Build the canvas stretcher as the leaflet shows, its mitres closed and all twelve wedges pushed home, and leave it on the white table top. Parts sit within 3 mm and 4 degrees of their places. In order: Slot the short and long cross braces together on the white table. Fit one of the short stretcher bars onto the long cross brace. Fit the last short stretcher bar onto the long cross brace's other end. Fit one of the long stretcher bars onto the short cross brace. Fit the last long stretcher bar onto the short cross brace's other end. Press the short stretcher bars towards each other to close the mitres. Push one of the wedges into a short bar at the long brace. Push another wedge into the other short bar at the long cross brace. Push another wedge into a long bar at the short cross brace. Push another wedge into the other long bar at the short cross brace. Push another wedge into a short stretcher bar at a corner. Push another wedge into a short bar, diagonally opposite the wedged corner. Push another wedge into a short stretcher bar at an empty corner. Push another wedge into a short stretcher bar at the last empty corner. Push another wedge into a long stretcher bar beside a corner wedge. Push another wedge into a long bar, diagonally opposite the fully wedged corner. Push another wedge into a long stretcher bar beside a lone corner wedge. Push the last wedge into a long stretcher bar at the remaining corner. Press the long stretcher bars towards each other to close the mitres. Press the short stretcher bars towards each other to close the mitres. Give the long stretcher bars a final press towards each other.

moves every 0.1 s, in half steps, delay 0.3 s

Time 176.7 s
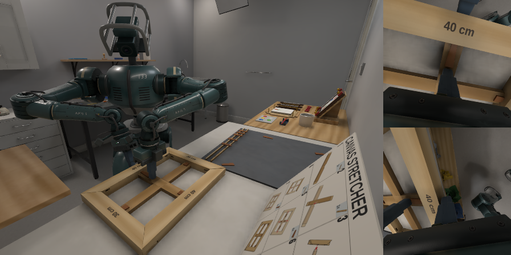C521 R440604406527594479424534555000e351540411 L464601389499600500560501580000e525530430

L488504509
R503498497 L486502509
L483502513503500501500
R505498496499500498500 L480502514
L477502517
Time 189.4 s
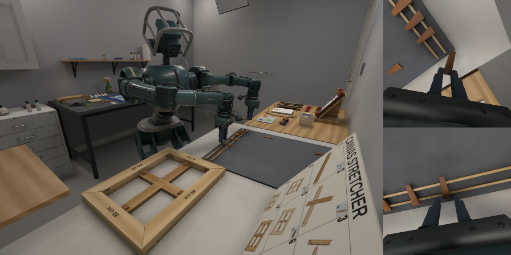C521 R540599459499600499441499419030e476533422 L592588520499600499493501600018e574535594

R502518499
R502520499e501506502
R502516499e503502503
hold
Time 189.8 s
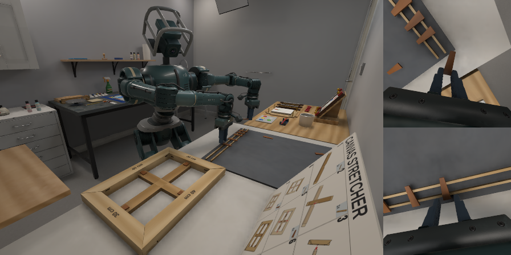C521 R540601459499600499441499419030e476534423 L592588520499600499493501600018e574535594

R500502500
L500500500
R500502500500498500470
hold
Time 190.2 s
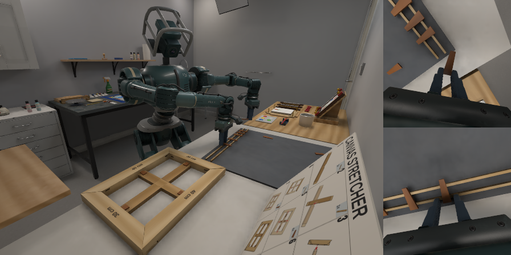C521 R540602459499600499441499419030e477535423 L592588520499600499493501600018e574535594

R500502500500500500500
hold
hold
hold
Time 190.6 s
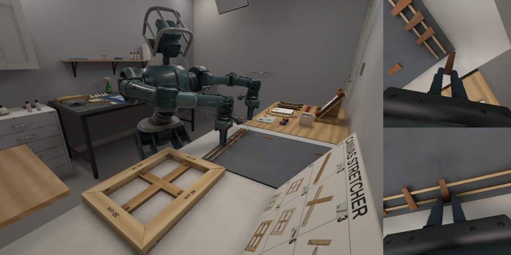C521 R540602459499600499442499419018e477535423 L592588520500600499493501600018e574535594

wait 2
R500490500 L492498486500490500500
R499478498 L482498469498478501500
R494458490502494499500 L463496441497462503500
R487444477502484499500 L448496421496450506500
R474446450502468499500 L439496408496440506500
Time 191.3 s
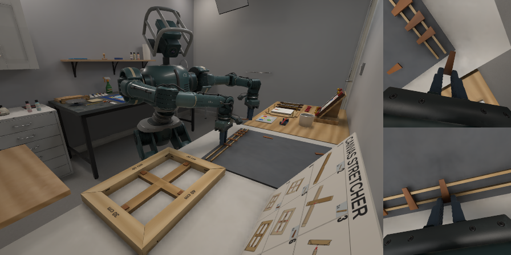C521 R540601459499600499441499419017e477534423 L591588519499600499488501599018e576534592

R464458428501454497500 L438498404497436508500
R452472409501442497500e426482447 L434498401497434508500
R450484402503436497500e421492449 L434498401497434508500
R445496397503434497500e416502453 L434500401495432510500
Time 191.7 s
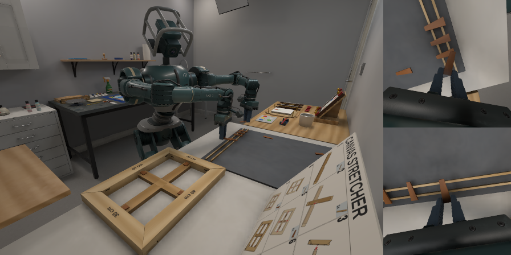C521 R537591452500600500455500411017e469529416 L580587502497600495453502588018e585530578

R445500397500434496500e416506459 L436500400496432512500e522478395
R445502397500432494500e417506468 L436500400498434511500e515482387
R447500396500432494500e424504474 L436498400498434511500e507482388
R445502397500432496500 L436500400499434513500e499488391
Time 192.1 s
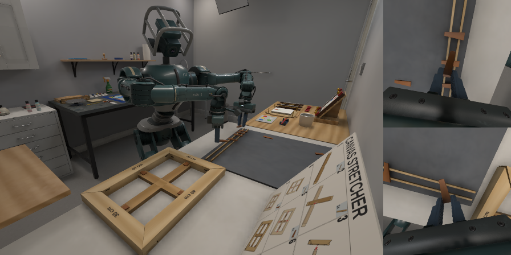C521 R526588432502600504499504400017e452529406 L567587482493599491418499557018e592525556

R446502399498432494500 L437500402499434513500e492494394
R448510398498434494500 L437500402501434515500e483494393
R452520403498438494500 L436498400501434515500
R460538423500450494500 L436498400499434515500
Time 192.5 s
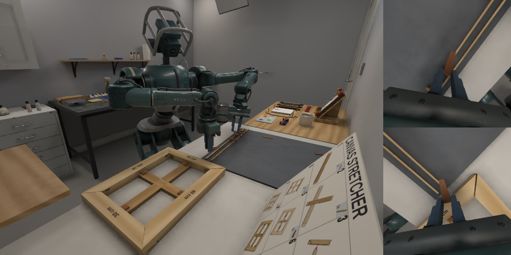C521 R515589410504600506545504411017e436530401 L553587461489598486401491515018e592523533

R470548445499462496500 L434500401500434517500
R484550470499478498500 L437504402503436518500
R495544487 L439510403503438518500e451504412
R499530496499498498500 L443522413502442516500e450512420
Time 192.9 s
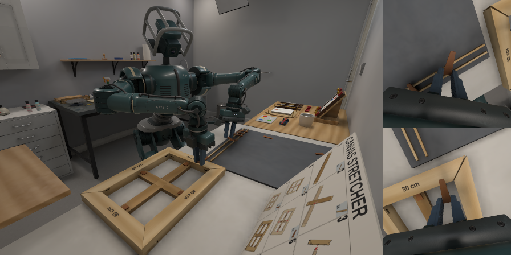C521 R506594392505599508576501435017e428534400 L540587440486597481407481469018e586523511

R500514500 L452534424501450515500e457522437
L467546448502464510500
L482550470500478506500
L495542487
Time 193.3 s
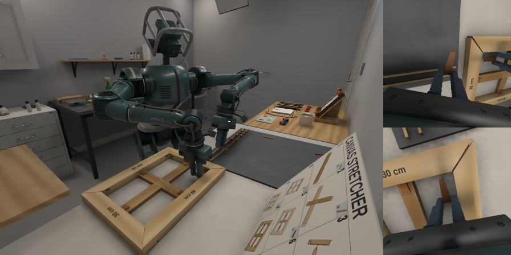C521 R504602390506599508581500441017e428537400 L527590421482596477431472433018e576525495

L500530496
L503516501
hold
hold
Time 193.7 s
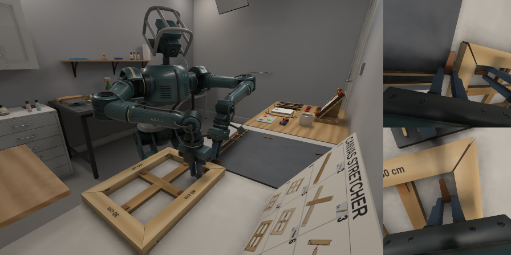C521 R504602390506599508581500441017e428537400 L523599415481595475443469424018e573531491

hold
R503502501495500504500 L499502496
R505504502492500507500 L496504495502498499500
R508504503490500508500 L493506494
R506504504490500508500 L493508494
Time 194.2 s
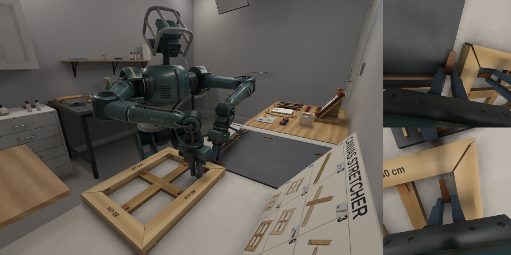C521 R504602390506600508581500441017e428537400 L524600415481595475442469424018e573531491

R506502504492500507500
R505502502 L499502498
R503500503 L499500498
R501502504
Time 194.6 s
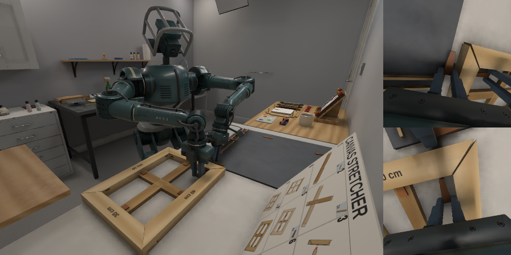C521 R505603391500600501581501441017e432536401 L522602414482595476443470424018e572532489

R501502504
R503502503
R501502504
R501502504
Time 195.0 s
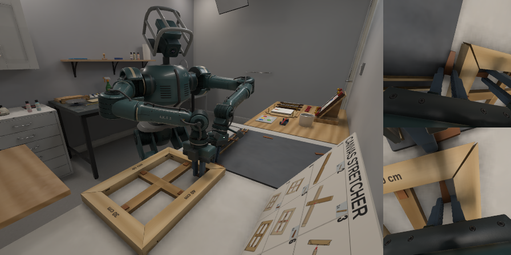C521 R506603391499600500580501441017e433537401 L522602414482595476443470424018e571532489

R501502504 L499500498
R504500505502498499500 L496500495
R505500507 L495498493498500501500
R505500507 L493498494
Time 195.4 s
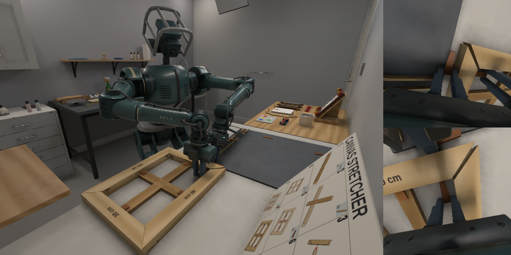C521 R506603392499600500580501441017e433537401 L522602414482595476443470424018e571532489

hold
hold
R504500505
hold
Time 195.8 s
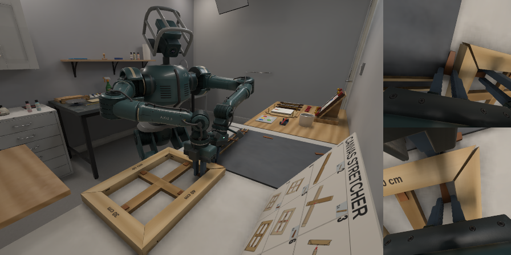C521 R507603392499600501581501441017e434537401 L522602413482595476443470423018e571532489

R504500505501500497510
R503500503501500497504
R500500500
R489502483499500503500 L500500500
R479504472 L501502502
R479504474 L503502503502498499500
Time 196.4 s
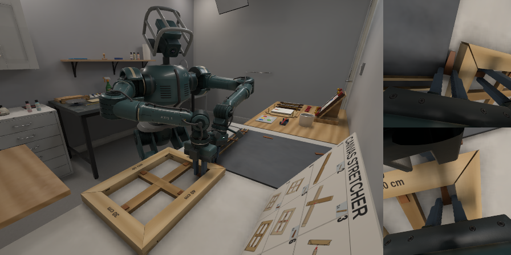C521 R507603393500600501581501441021e434537401 L522601413482595475443469424018e571532488

R488504485e493494498
R498502494
L500500500
hold
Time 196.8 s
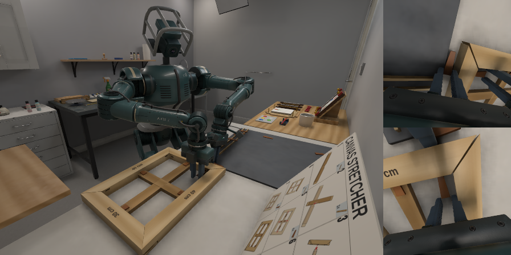C521 R504604389499600501581501441021e432537401 L522602413482595476444470423018e571532489

R500500500500500500479
hold
hold
hold
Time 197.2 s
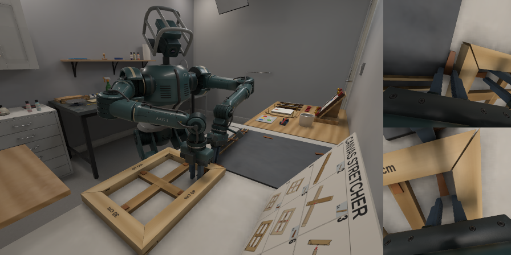C521 R504604388499600500581501441020e432536401 L522602413482595476444470423018e571532488

hold
hold
R501500502
R505500507 L497498499
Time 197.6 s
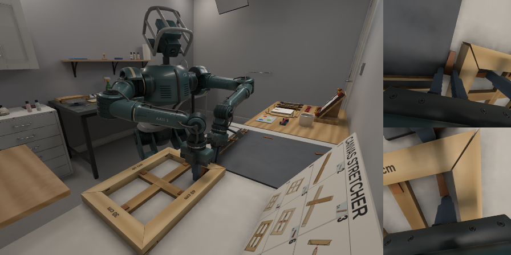C521 R504604388499600500581501441000e432536401 L522602413482595476444470423018e571532488

R509500512 L497498497498502501500
R509500514502498499500 L497498497
R512500515 L497498497498500501500
R516500520
R517500521
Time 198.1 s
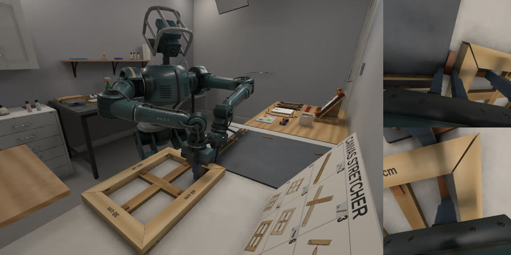C521 R505604389498600500581502441000e432536401 L522602413482595476443470424018e571532488

R517500521
R517500521
R517500523
R517500523
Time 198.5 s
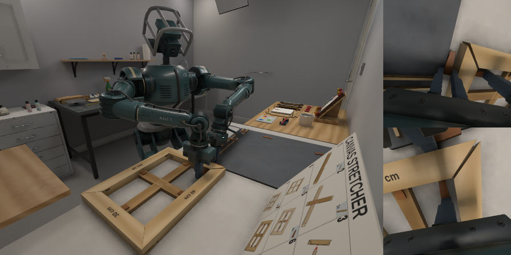C521 R506604391498600500581502441000e434537401 L522601414483596476443470423018e571532488

R514500520503498497500 L492496490497500503500
R513500517 L491496488495500504500
R510500515505498496500 L489496489
hold
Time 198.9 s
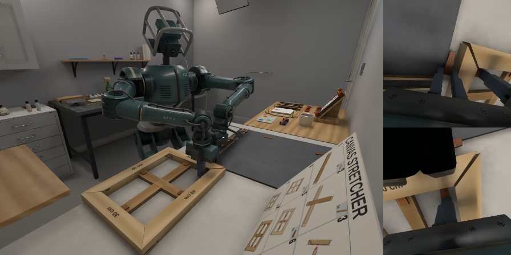C521 R509604394498600500581502441000e436537401 L522601414483596476443470423018e571532488

hold
R507500512504498499500 L492496490
R505500509502498499500 L493498492496500501500
R501498502 L495500493498500501500
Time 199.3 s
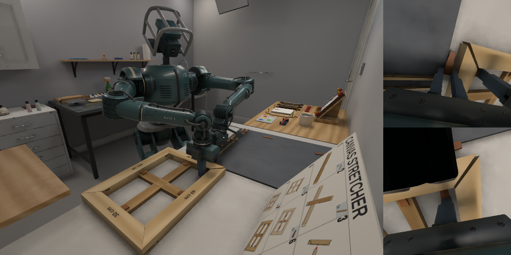C521 R509604394499600500581501441000e436537401 L522601413482595476443470423018e571532489

R497492497502500499500 L497500497
R496478495500500500500 L500500500500500500500
R495462491 L501496504
R486454480 L505484507
R481454467 L506472510
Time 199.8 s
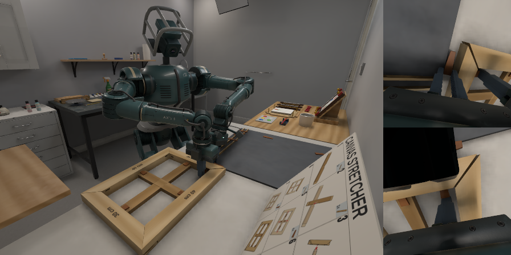C521 R508603394498600500581502441000e435536401 L521602413482595476443470423018e571532488

R477464457504508499500 L506460510501506497500e508470510
R480478458506518500500 L504456511500516494500e505466507
R497490482511532500500e506492500 L501462515499532487500e501470504
R519492510516546502500 L500476523500546483500e501478504
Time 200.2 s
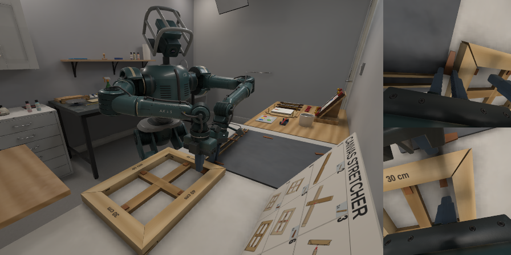C521 R506594389499600500581501441000e432532400 L522598415482595476443470423018e572529490

R536494533520558503500 L500486528501556480500
R540496543523562504500 L501490530500560478500
R541496544523560509500 L500492528503560480500
R537494541521556509500 L501492525504554481500
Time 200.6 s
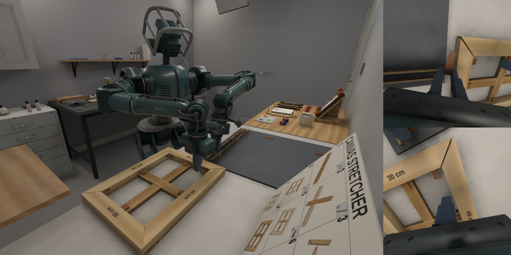C521 R506591387499600510563508423000e435532401 L523591419486597479423476441018e573524491

R530496534516542509500 L499494520503542486500
R519498521511528506500 L499496513501528491500
R511498511505514502500 L500500506500514496500
hold
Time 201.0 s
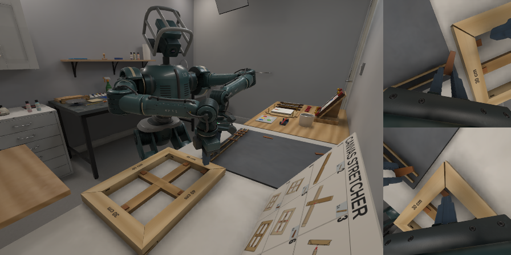C521 R515590396501597525522524406000e442534403 L523589425494599485403490479018e572522491

L500500500
hold
B500499499
L500500500 B502496492
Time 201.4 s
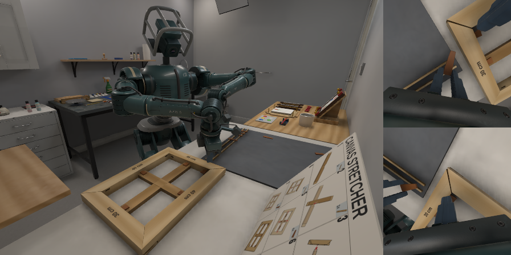C521 R516590398501596527516527405000e443534403 L523589425495599486401493485018e572521491

B506491480
B511484465
B516477452
B519471441
B521467432
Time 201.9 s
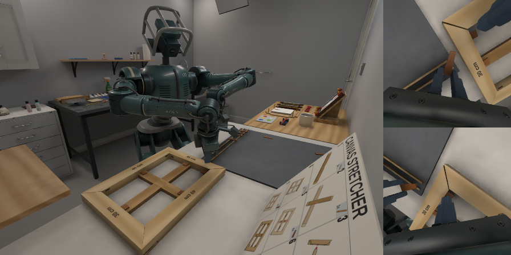C521 R508590391503596527511526404000e436534400 L516589419494599486401492490018e569521481

B522464425
B523463422
B522463423
B521465427
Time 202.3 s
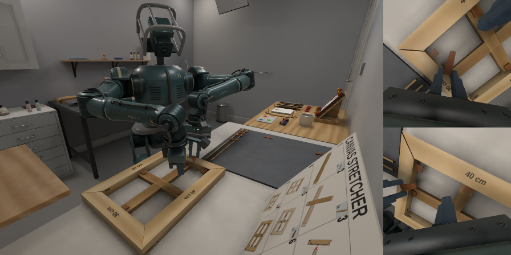C521 R482590373507596526496527404000e407534393 L494589399492599487401492506018e553521447

B520468433
B518473443
B514478454
B510484468
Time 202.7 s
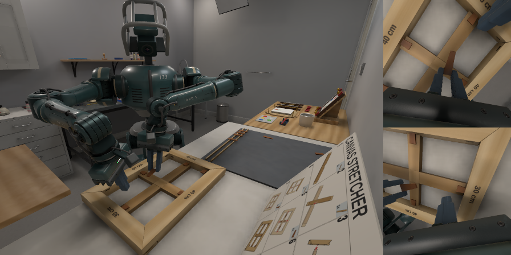C521 R437590355513596524473527408000e374534392 L455589377489599490405493530018e528521414

B505492482
hold
hold
hold
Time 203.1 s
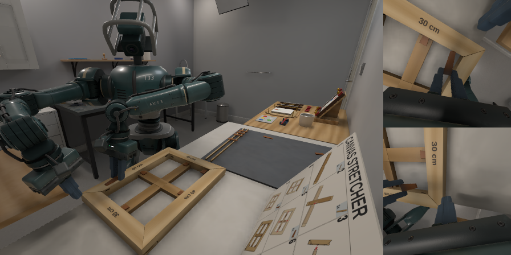C521 R417590351516596522464527411000e357534394 L437589371488599491408493539018e514521400

hold
hold
hold
R508504499504508500500 L506504504499508498500
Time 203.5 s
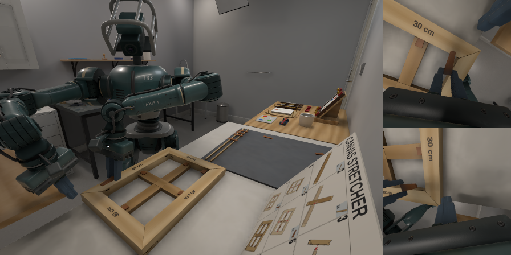C521 R417590351516596522464527411000e358534394 L437589371488599491409492540018e514521400

R516508498509518501500 L510510509498518494500
R525518499513526501500 L518520513498528490500
R527528498515530501500 L518528514498532490500
R521542498513524501500 L515540511499524492500
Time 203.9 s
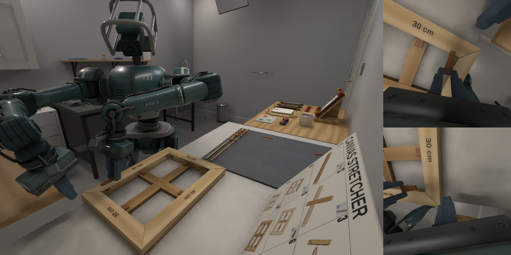C521 R419591350517595525456530415000e360535394 L439590372490599491412495547018e515522400

R512546498509514501500 L508544505499514496500
R506540500 L503538503499506498500
R502528499500502500500 L501526502
R500514500 L500512500
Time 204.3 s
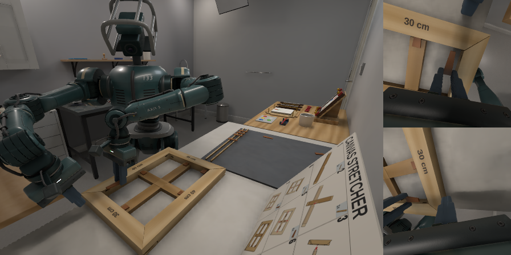C521 R423599350520593530444536425000e366540393 L441598374493599491420500560018e515525400

hold
hold
hold
hold
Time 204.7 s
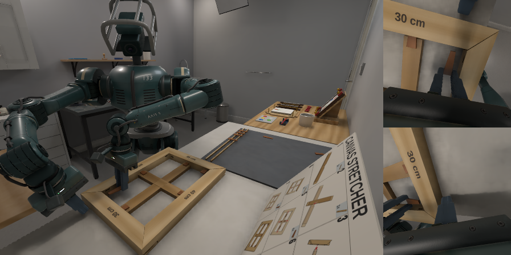C521 R423602350520593530444536425000e366542393 L441601374493599491420500560018e515527400

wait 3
R503502503 L498502501503500497500
R504506505 L494502500509500495500
R505508507 L489504500512498491500
R505508507 L489504500512498491500
L493502498
R501502504 L495500498504500499500
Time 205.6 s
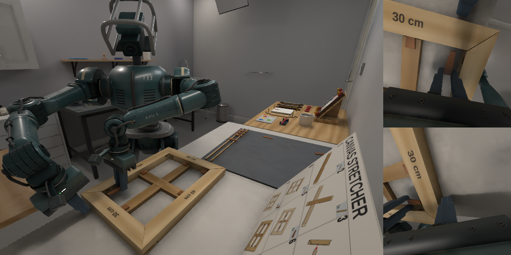C521 R424603351520593529444536425000e366542393 L440601374497600496420500560018e511527399

L497500497
L496500495
R500500500499500498500 Le496494500
L499502498
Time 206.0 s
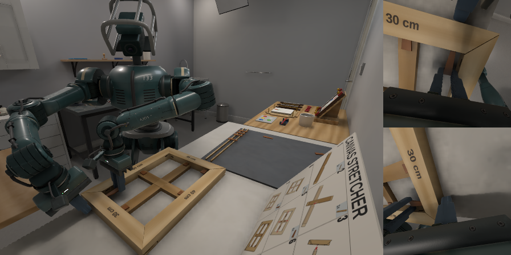C521 R424604352520593530444536425000e366543393 L439601374499600500420500560018e508528398

L499502498
L499504498
R501500502 L497502497
R504500505 L497500497
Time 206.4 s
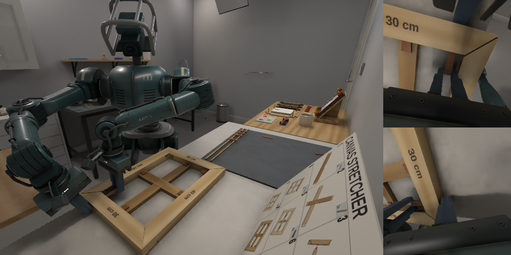C521 R424604352521593529444536425000e365543393 L439602373499600500420500560018e508528398

R504500505502498499500 L496498495498500501500
R507500506 L496498495
hold
hold
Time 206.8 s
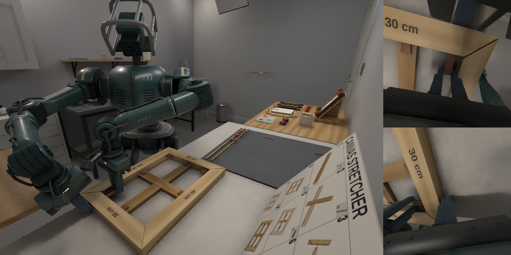C521 R424604352521593529445536425000e365543393 L438602372499600499420500560018e507528398

hold
L499498496498500501510
L499498496498500501504
L504500505
R501500502500502500500 L515502518500502500500
L520504524
R497500499 L515506518
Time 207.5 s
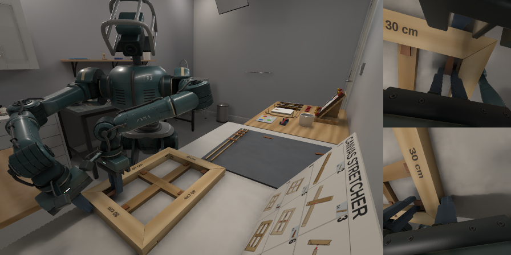C521 R425604353521593530445536425000e365543393 L438602372499600499420500560018e507528398

L507506506500502500500
hold
hold
hold
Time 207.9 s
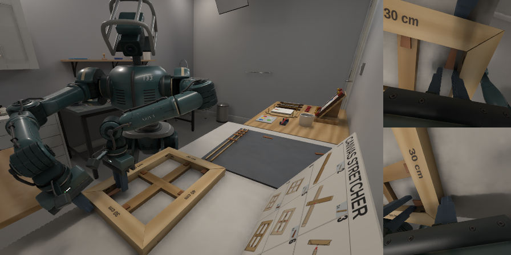C521 R425604353521593530444536425000e365543393 L441603376499600499420500560022e510528399

L500500500500500500478
hold
hold
hold
hold
